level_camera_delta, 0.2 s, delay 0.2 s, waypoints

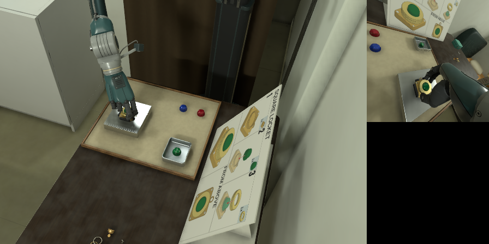R -148 842 754, -1 100 1, 45 1 -89, 35, tips 15 22 124, 24 72 126, 6 71 125, -10 42 56, -22 42 51. Base. Camera 901, 3 77 64, 100 -4 0

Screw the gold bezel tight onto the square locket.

R499501501499531500485t502514497i498490498m500493498r500501499l500500500 B500500500
